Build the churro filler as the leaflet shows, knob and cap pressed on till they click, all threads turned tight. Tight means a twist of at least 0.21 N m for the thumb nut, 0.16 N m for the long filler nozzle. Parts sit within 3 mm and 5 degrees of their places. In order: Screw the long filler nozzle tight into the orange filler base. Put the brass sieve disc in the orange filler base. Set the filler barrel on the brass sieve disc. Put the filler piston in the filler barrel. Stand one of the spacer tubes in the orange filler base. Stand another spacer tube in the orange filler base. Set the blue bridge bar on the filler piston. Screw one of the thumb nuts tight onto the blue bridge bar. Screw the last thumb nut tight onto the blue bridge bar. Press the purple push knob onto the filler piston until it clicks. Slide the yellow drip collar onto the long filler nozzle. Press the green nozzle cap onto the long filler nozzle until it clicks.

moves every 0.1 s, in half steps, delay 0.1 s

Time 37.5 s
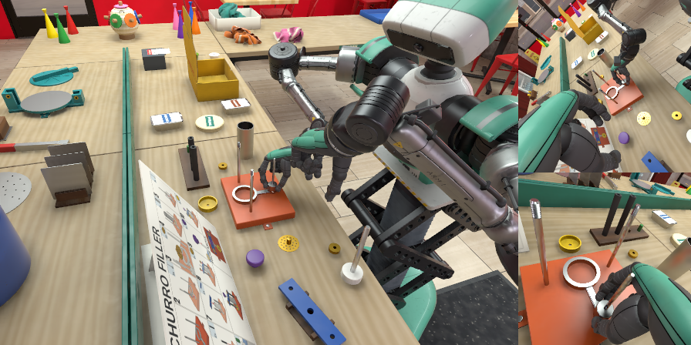C539 R514661436487595471409500542024t514526625i524562625m507569626r490540560l478540554e528597521 L530595360501600500534500406045t515483624i523423625m506423625r490460566l479461559e607591323

R504500502497384499500t501498500r500500502e562482603
R502500503498398501500r500500502l500500502
R501500502498410501500r500500502e521472525
R501500502497420499500m499499500r500500502l500500502
R498498501497430499500r500500502
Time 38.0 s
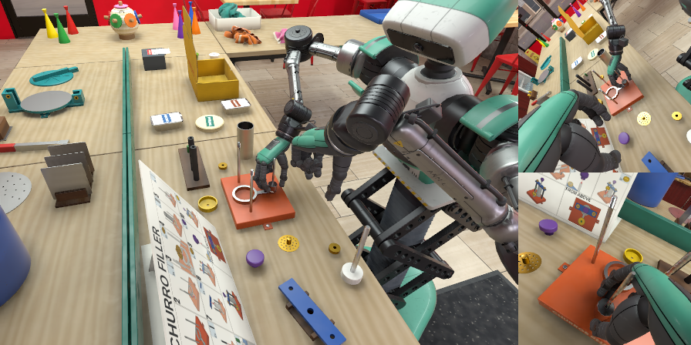C539 R516661436516595473413501451033t515523624i524570625m507572625r490540563l478540557e542591545 L530595360501600500534500406045t515483624i523423625m506423625r490460566l479461559e607591323

R499498503497438499500r500500502
R500500500498442501500l501499502e475502468
R502500499498442501500t500505500i500496500m500495500e473526469
R506502499499440498500
R506500499499448498500t500505500i500496500m500495500
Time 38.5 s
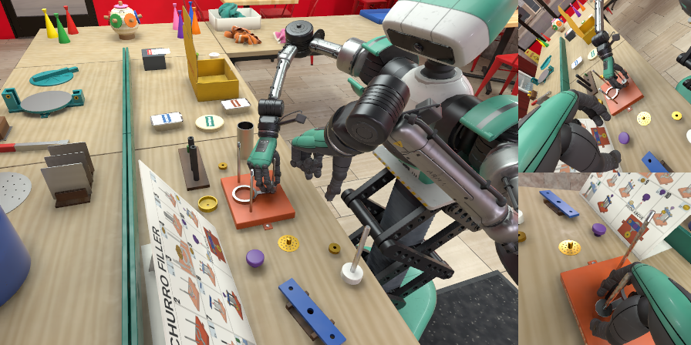C539 R515661437528595485453500412031t515524624i524570625m506570625r490540566l479539560e541589544 L530595360501600500534500406045t515483624i523423625m506423625r490460566l479461559e607591323

R504498500497470499500t500505500i500496500m500499500
R505500501498498501500t500500499i500496501
R505502504501530502500t500500499i500496500
R505502504503550501500i500495500
R505502504503560501500i500494499
